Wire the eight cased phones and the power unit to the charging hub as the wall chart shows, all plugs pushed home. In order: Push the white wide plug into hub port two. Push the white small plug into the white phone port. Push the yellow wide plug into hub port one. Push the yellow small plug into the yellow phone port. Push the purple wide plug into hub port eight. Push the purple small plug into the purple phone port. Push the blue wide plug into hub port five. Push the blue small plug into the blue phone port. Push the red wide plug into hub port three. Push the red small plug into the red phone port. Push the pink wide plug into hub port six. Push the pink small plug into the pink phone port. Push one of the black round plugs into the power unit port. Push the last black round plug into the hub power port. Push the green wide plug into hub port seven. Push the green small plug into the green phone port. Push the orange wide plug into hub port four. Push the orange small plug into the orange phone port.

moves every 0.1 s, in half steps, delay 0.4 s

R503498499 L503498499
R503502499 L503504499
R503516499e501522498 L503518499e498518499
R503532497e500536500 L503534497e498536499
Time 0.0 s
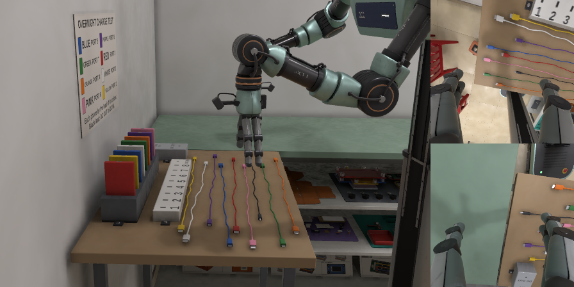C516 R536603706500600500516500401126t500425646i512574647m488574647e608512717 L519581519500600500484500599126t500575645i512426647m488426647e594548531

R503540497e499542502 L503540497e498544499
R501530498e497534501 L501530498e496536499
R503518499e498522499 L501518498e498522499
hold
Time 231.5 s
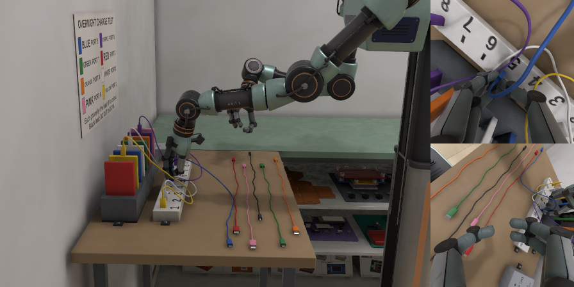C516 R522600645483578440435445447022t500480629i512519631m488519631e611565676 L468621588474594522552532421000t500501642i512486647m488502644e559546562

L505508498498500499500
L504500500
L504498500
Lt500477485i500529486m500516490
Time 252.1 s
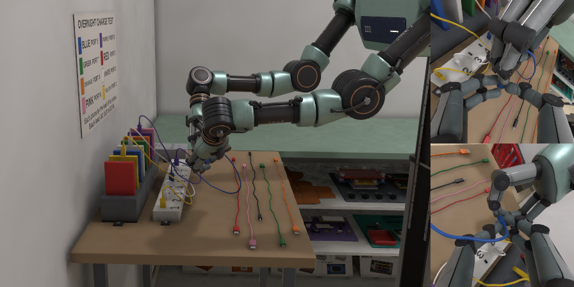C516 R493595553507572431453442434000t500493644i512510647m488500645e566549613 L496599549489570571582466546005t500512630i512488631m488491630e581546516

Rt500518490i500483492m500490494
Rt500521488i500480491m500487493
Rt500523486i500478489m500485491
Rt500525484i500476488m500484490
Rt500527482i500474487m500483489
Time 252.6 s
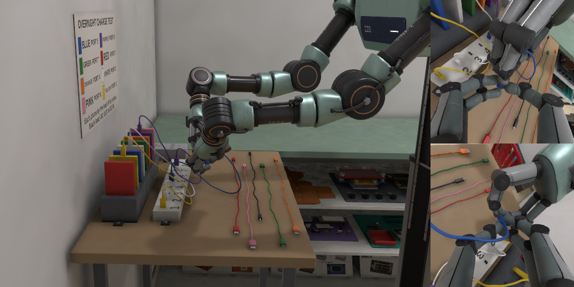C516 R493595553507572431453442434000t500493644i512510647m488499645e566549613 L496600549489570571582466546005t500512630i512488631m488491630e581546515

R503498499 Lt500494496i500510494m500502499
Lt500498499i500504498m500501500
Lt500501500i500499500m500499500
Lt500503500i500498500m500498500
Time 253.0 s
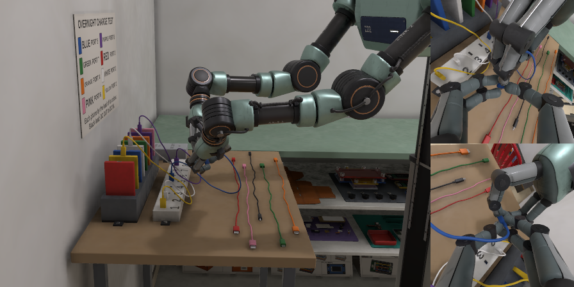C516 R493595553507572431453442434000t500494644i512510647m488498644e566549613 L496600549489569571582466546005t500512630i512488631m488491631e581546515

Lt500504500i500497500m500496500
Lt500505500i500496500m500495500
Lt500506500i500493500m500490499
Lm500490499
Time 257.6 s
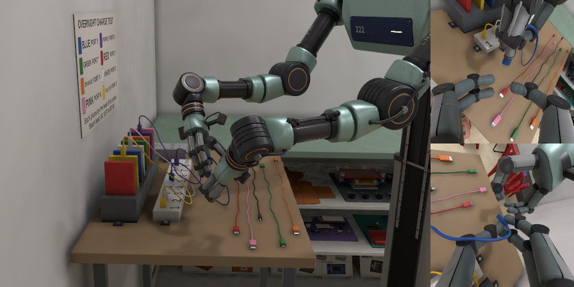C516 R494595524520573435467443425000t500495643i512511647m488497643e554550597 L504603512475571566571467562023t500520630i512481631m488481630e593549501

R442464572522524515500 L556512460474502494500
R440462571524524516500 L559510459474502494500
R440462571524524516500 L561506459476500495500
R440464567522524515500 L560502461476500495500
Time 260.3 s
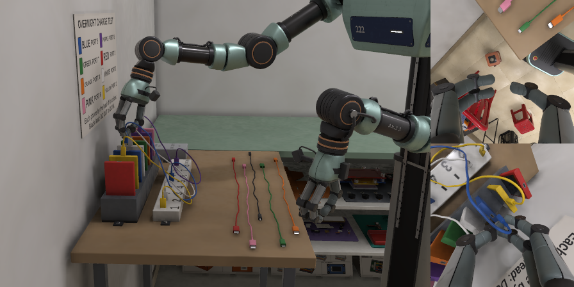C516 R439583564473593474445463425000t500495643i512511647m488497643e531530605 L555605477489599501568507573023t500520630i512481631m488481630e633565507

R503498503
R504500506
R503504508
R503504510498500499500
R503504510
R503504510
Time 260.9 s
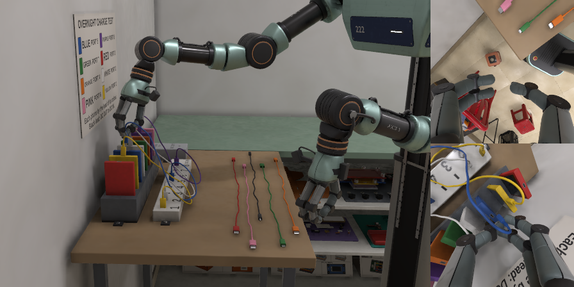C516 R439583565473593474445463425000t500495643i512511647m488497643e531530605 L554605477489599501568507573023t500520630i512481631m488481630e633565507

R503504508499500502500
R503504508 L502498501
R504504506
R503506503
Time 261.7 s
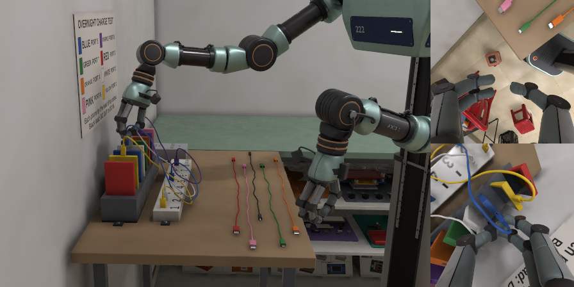C516 R439586567473592473445462426000t500495643i512511647m488497643e531532608 L554605477489599501568507573023t500520630i512481631m488481630e633565507

R504508501
R503510503
R505514504
R507516505
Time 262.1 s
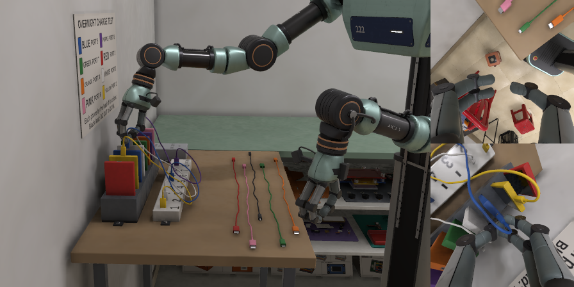C516 R439588568473592472444462426000t500495643i512511647m488497643e531532608 L554605477489599501568507573023t500520630i512481631m488481630e633565507

R507520505
R506522507
R506522507
R507522505
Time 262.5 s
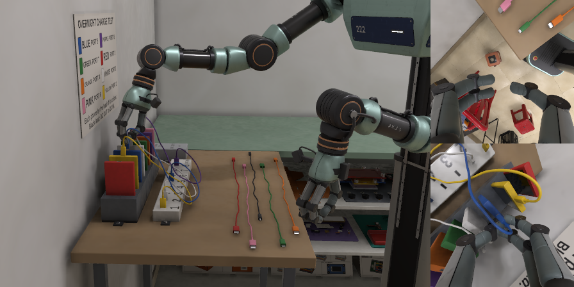C516 R439588567473592472445461426000t500495643i512511647m488497643e531532608 L555605477489599501568507573023t500520630i512481631m488481630e633565507

R507522505
R507520505
R507522505t500522486i500471485
R507522505
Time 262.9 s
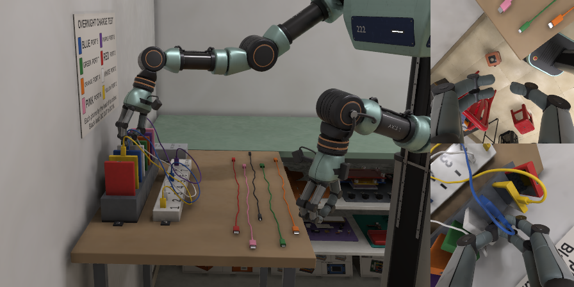C516 R440590568473592472445461426000t500498641i512512648m488497643e532532608 L555605477489599501568507573023t500520630i512481631m488481630e633565507

hold
hold
R505510504501500498500
R505500504500500500500
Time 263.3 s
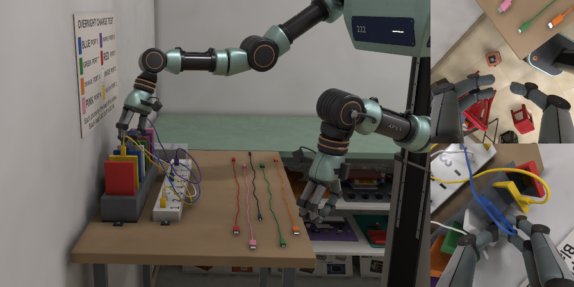C516 R440591568472592472445461426000t500499641i512513648m488497643e532532608 L555605477489599501568507573023t500520630i512481631m488481630e633565507

R504498501
Rt500521486i500471485m500485491
Rt500513492i500478489m500493495
Rt500496500i500493495m500509501
Rt500484503i500504498m500520503
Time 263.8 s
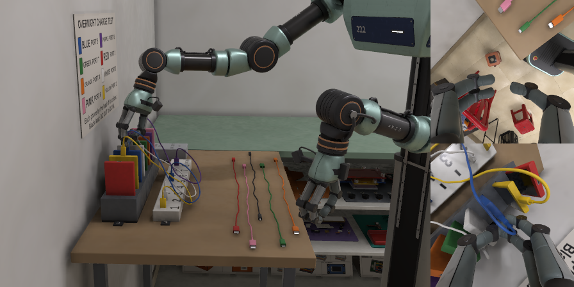C516 R440590568472592471445460426000t500499641i512513648m488497643e532534609 L554605477489599501568507573023t500520630i512481631m488481630e632565507

Rt500482504i500505499m500519504
Rt500486504i500505500
hold
Ri500501500
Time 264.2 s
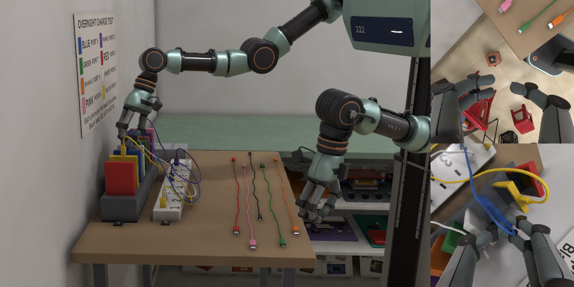C516 R440590568472592471445460426000t500497642i512513648m488499643e532534609 L555605477489599501568507573023t500520630i512481631m488481630e633565507

Rm500501500
hold
hold
hold
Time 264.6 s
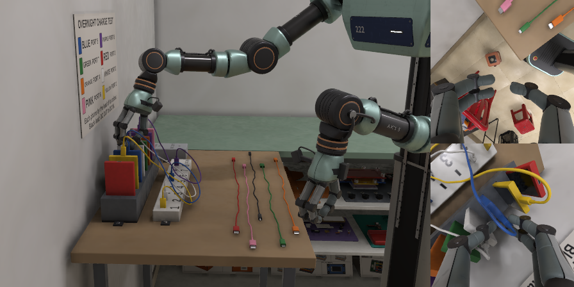C516 R440591568472592472445461426019t500481645i512518647m488517647e533534609 L554605477489599501568507573023t500520630i512481631m488481630e633565507

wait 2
R504496501
R507500505
R510500508503500499500
R513478511
R515454512500500500500i500499500
R524444509497498501500
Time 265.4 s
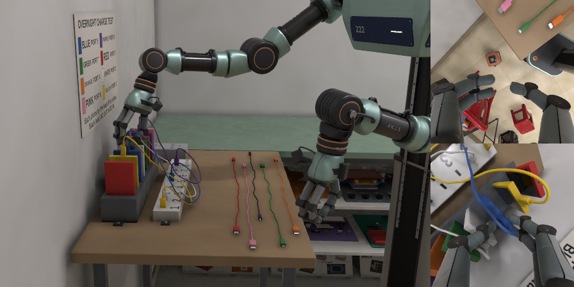C516 R440590568472592472445460426020t500481646i512519647m488518647e533534609 L554605477489599501568507573023t500520630i512481631m488481630e633565507

R536446501496498500500
R554458487496496499500
R570470474495494496500
R587488469493492495500
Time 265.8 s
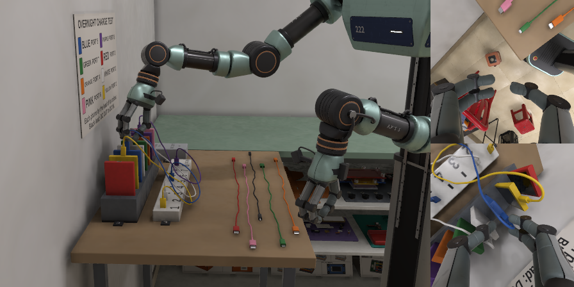C516 R443585570473592472445461426020t500481646i512519647m488518647e534537611 L554605477489599501568507573023t500520630i512481631m488481630e633565507

R594504474491488495500
R598520485488486491500
R597530495487484489500
R597538499485482488500
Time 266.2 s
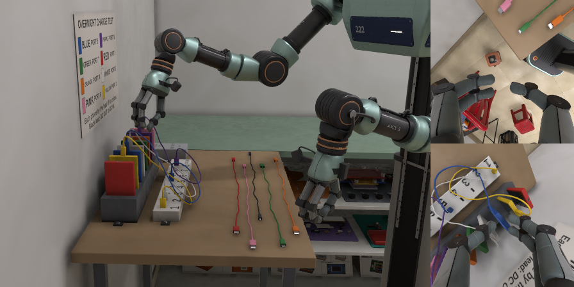C516 R455577567474591468447459426020t500481646i512518647m488518647e541544612 L554605477489599501568507573023t500520630i512481631m488481630e633565507

R596538501485482490500
R597538499487482490500
R597538499487482490500
R597538499485482490500
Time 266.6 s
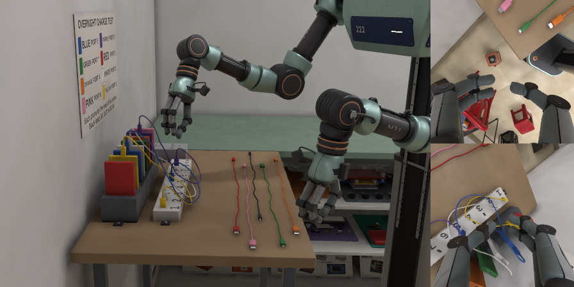C516 R476582563484589458453456424020t500481646i512518647m488518647e554554615 L555605477489599501568507573023t500520630i512481631m488481630e633565507

R595538498487484490500
R591536499487484490500
R586534499488484491500
R564524501492488493500
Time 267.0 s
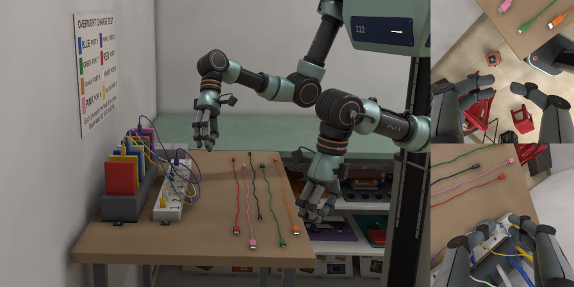C516 R497591562496585448460451423020t500481646i512518647m488518647e568561623 L554605477489599501568507573023t500520630i512481631m488481630e633565507

R541516499493492495500
R522508500
hold
hold
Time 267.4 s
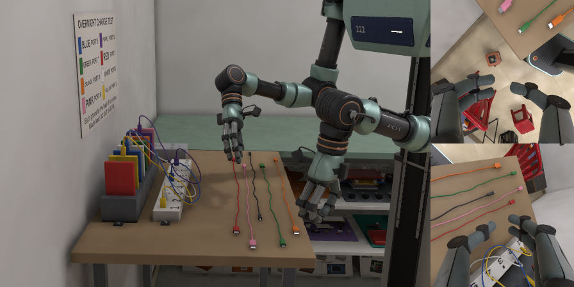C516 R517598562508580440465446423020t500481646i512518647m488518647e583565628 L555605477489599501568507573023t500520630i512481631m488481630e633565507

hold
hold
B498500496
B493502483
B487505465
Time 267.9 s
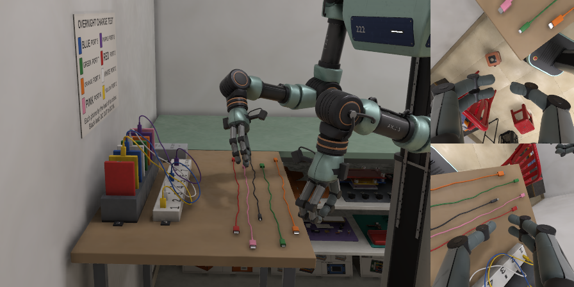C516 R520600561510578439466445424020t500481646i512518647m488518647e586565629 L554605477489599501568507573023t500520630i512481631m488481630e632565507

R506496502500500500500 B481507450
B477508441
B475508436
B476508439
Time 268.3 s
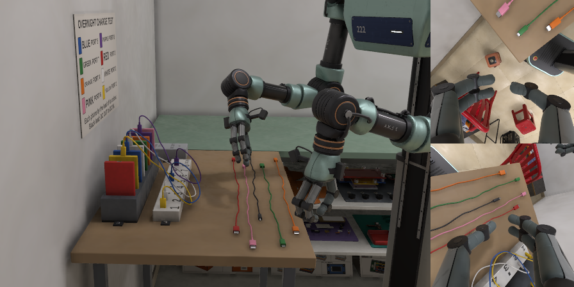C516 R521600566509578438464445425020t500481646i512518647m488518647e589565631 L552605480489599501571507571023t500520630i512481631m488481630e632565507

B480507447
B486505462
B493502479
hold
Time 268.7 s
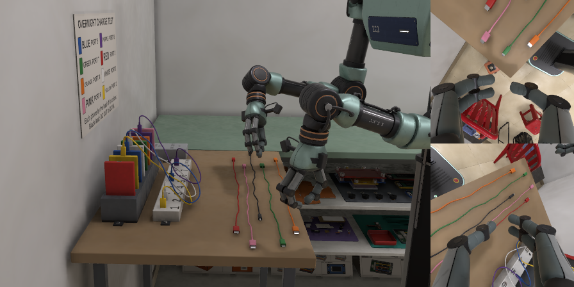C516 R533600587497578438451445433020t500481646i512518647m488518647e608565638 L548605497490599503582507557023t500520630i512481631m488481630e631565509

R498500499
hold
hold
hold
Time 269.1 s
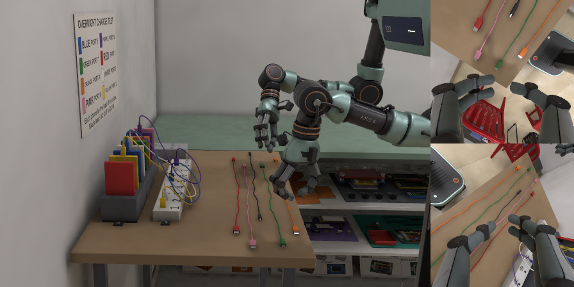C516 R540600596491578438445445438020t500481646i512518647m488518647e622565641 L546605506490599504587507549023t500520630i512481631m488481630e629565510

hold
hold
hold
R498498499 L497500501
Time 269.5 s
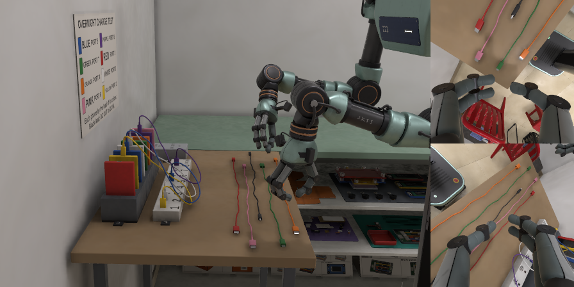C516 R539600596492578438445445438020t500481646i512518647m488518647e622565641 L545605506490599504587507549023t500520630i512481631m488481630e629565510

R486492497498498499500 L484506509499504497500
R470486495496498499500 L466512517499508497500
R447480492493496497500 L442522527498512495500
R431476490491494496500 L424530535496516494500
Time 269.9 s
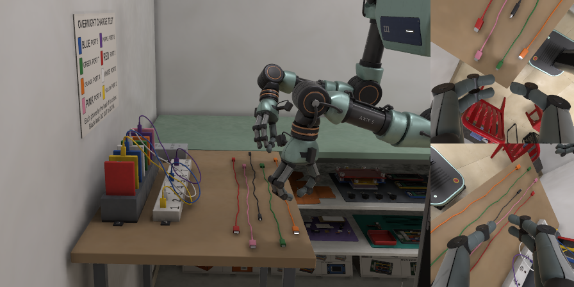C516 R539600596492578439445445437020t500481646i512518647m488518647e622565641 L546605506490599504587507549023t500520630i512481631m488481630e629565510

R425474490491494496500 L418532539496518494500
R425472490493494497500 L419532537496516494500
R430470488493494497500 L431536533496514494500
R434470487492496499500 L442540527497512497500
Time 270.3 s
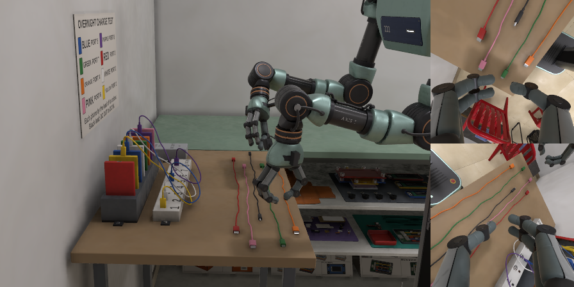C516 R530597595494576435445443438020t500481646i512518647m488518647e614564640 L537609510494600503590504543023t500520630i512481631m488481630e621564514

R446476490492496499500 L460538519499508497500
R462482494 L476528512
R480488496498498499500 L489514506
hold
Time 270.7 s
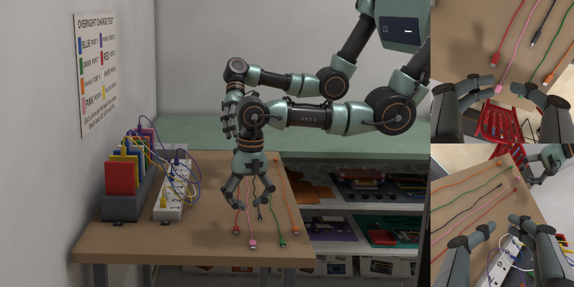C516 R513591592500572430447441440020t500481646i512518647m488518647e595558639 L519618518499600500595500531023t500520630i512481631m488481630e602556521

hold
hold
hold
hold
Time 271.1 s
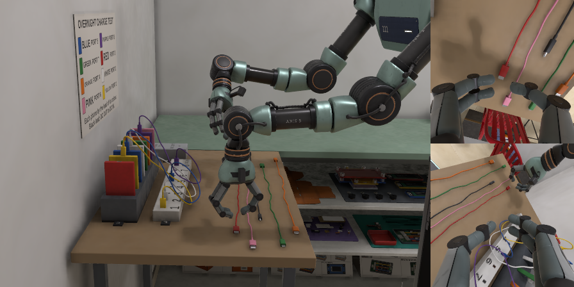C516 R506588591502569428447440440020t500481646i512518647m488518647e585553637 L514623520501600500596499529023t500520630i512481631m488481630e593551521

hold
L502498501
hold
hold
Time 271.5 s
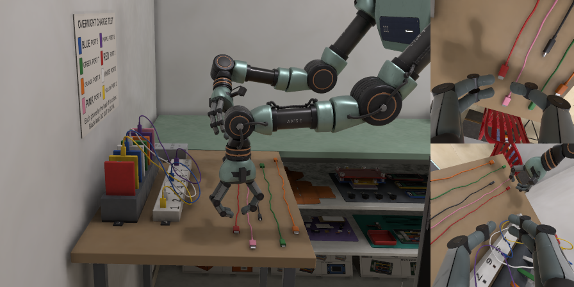C516 R506588591502569428447439440020t500481646i512518647m488518647e585553637 L514623520500600500596500529023t500520630i512481631m488481630e593551521

L504510500
L504522500
L503534497500498500500
L505538498
L505534498
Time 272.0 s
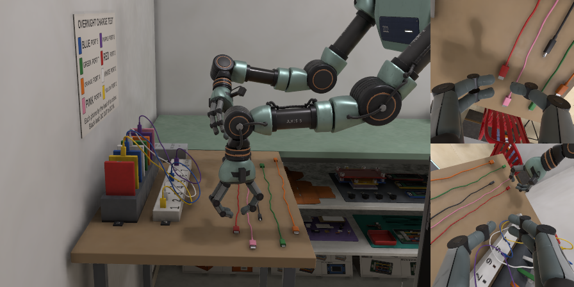C516 R506588591502569428447439440020t500481646i512518647m488518647e585553637 L514623520500600500596500529023t500520630i512481631m488481630e593551521

L504526500
L503516499
L503510499
hold
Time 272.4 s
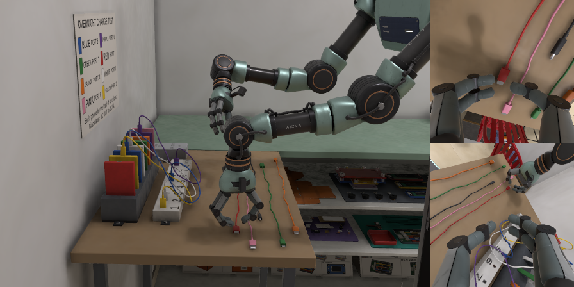C516 R506588591502569428447440440020t500481646i512518647m488518647e585553637 L515630520501600500595499530023t500520630i512481631m488481630e591550520

hold
hold
L504498500
hold
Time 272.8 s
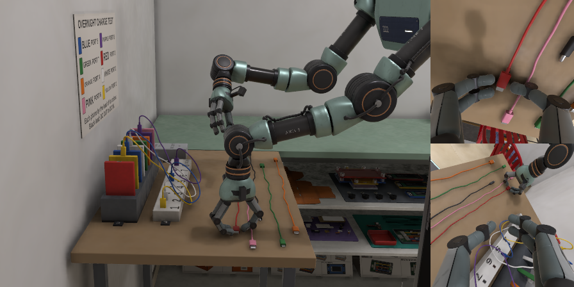C516 R506588591502569428447439440020t500481646i512518647m488518647e585553637 L515635520500600500595500530023t500520630i512481631m488481630e590548520

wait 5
L504498500
L504500500
R503498499
L502500501t500495500i500505500m500505500
hold
L504500500i500505500
L504500500t500497500i500505500m500505500
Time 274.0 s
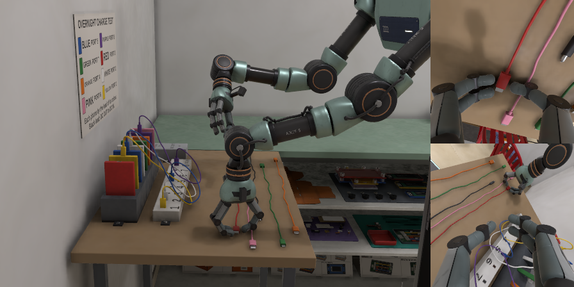C516 R506588591502569428447439440020t500481646i512518647m488518647e585553637 L515635520500600500595500530023t500520630i512481631m488481630e590548520

Lt500497500i500505500
Lt500501500i500501500m500499500
Lt500498498i500502499m500502499
Lt500495496i500504497m500504497
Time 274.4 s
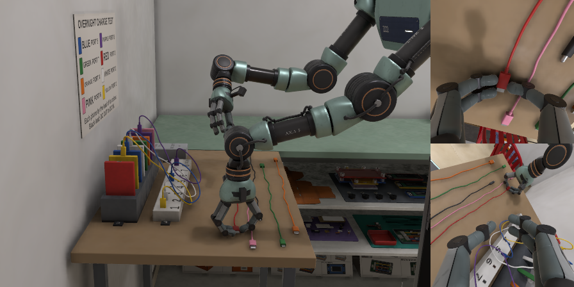C516 R506588591502569428447439440020t500481646i512518647m488518647e585553637 L515635520500600500595500530014t500516629i512486630m488485630e590548520

Lt500492495i500506496m500506496
Lt500493496i500506497m500506497
Lt500492496i500507497m500506498
hold
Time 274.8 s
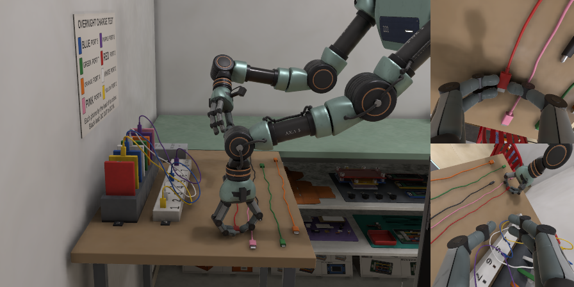C516 R506588591502569428447439440020t500481646i512518647m488518647e585553637 L515635520500600500595500530012t500516629i512488630m488486630e589548520

Lm500505499
hold
hold
R500498496 L504494500
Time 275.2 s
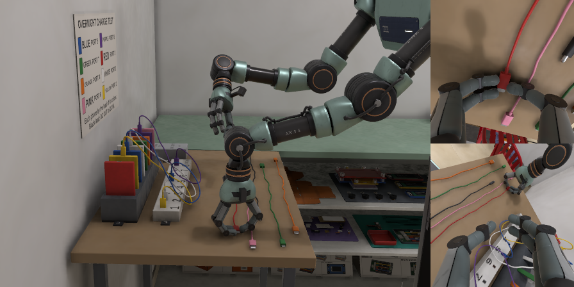C516 R506588591502569428447439440020t500481646i512518647m488518647e585553637 L515635520500600500595500530010t500515629i512488630m488488629e590548520

R495500490 L504488501
R492500482 L500478504
R491498479 L498466510
R491500479 L498448521
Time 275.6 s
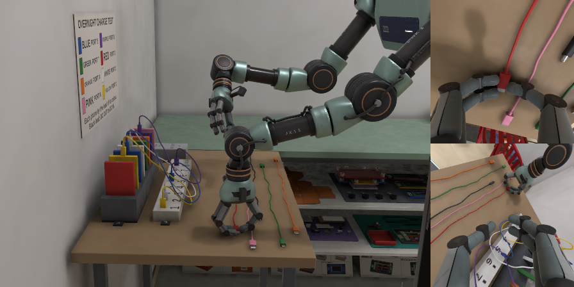C516 R506588591502569428447440440020t500481646i512518647m488518647e585553637 L515635520500600500595500530010t500515629i512488630m488488629e590548520

R489500479 L496436533500498500500
R489500479 L494438543509496499500
R491500479 L491450546518494498500
R490500477 L489456549527494498500
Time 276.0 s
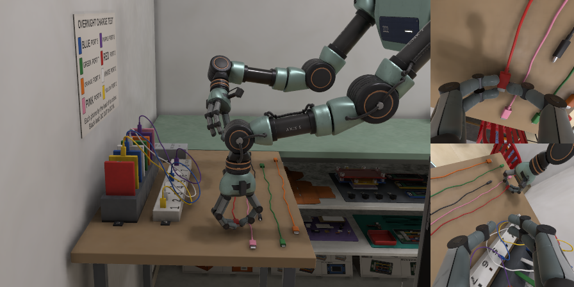C516 R504589587502569428447440440020t500481646i512518647m488518647e583551635 L515630522500600500595500530010t500515629i512488630m488488630e591549521

R488500476 L489464549533492498500
R490502477 L489468549535490499500
R489500479 L491468550535490499500
R489500479 L490466552535490499500
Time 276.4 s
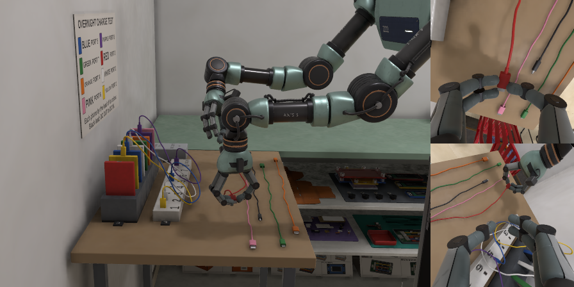C516 R501589583502569428447439440020t500481646i512518647m488518647e580549631 L513618531501600509594496533010t500515629i512488630m488488630e592550525

R489500479 L490466554535492499500
R491500479 L490468552535492499500
R489500479 L490470552535490499500
R489500479 L491470550535490499500
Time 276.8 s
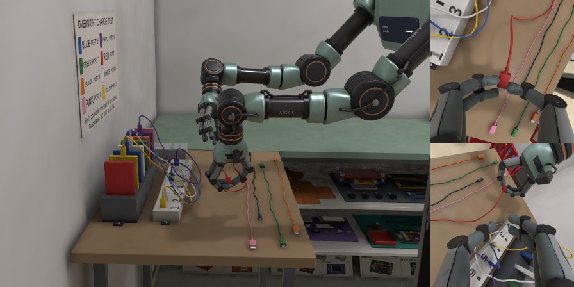C516 R498590578502569428447440440020t500481646i512518647m488518647e577547628 L510611543501594534592486537010t500515629i512488630m488488630e590548523

R489500479500502500500 L493468551535492499500
R494500483 L495474541529492498500
R496498488 L497480531522494500500
R500498494 L499488514511498500500
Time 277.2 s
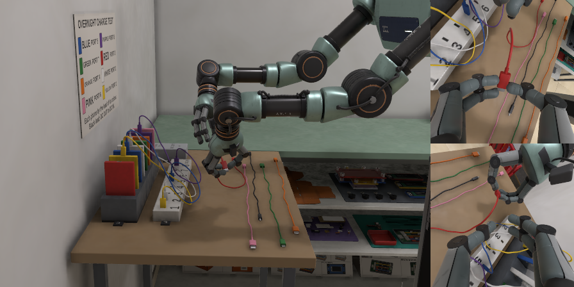C516 R495591573502569428447440440020t500481646i512518647m488518647e574543625 L507604555499582557589475538010t500515629i512488630m488488630e588546522

L502494505
hold
hold
hold
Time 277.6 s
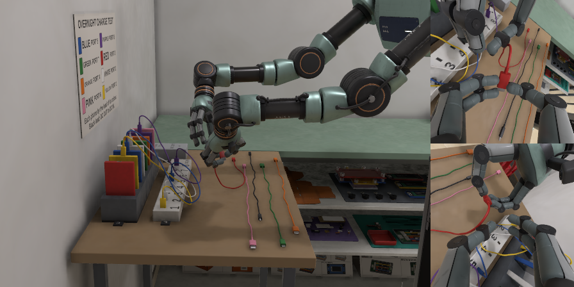C516 R493591570501569428447440441020t500481646i512518647m488518647e571540623 L506600564497571571587466537010t500515629i512488630m488488630e587546522

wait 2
R511498500498498499500
R519500501499498497500
R528502500498498495500
R533502498497496492500
R533504498497496492500
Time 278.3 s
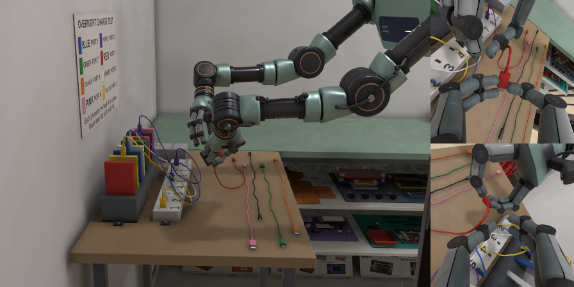C516 R493591570501569428447440441020t500481646i512518647m488518647e571540623 L506600564497570571587466537010t500515629i512488630m488488630e587545522

R531504497498498495500
R523504496499498497500
R512504496t500504500i500496500m500496500
R506502496t500505500i500495500m500495500
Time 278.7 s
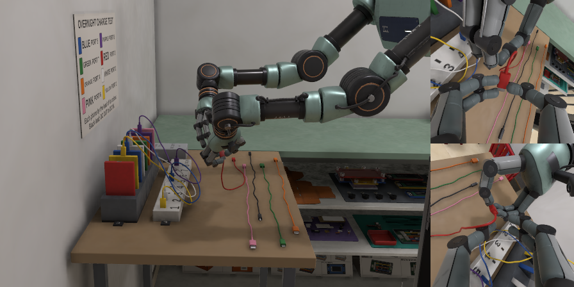C516 R498592569506568427446441441020t500481646i512518647m488518647e573542623 L506600564497570571587466537010t500515629i512488630m488488630e587545522

R506502496t500505500i500495500m500495500
R505502498t500505500i500495500m500495500
R505502498t500505500i500495500m500495500
Rt500505500i500495500m500495500
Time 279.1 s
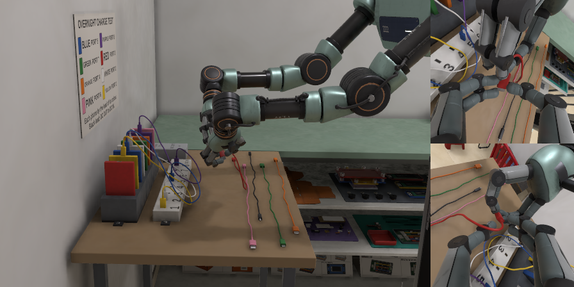C516 R502593569508567426445441441017t500483646i512516647m488516647e576545623 L506600564497570571587466537010t500515629i512488630m488488630e587545522

R504500500t500505500i500494500m500494500
Rt500500499i500499500m500494500
R503500499501500498500m500494500
Rm500494500
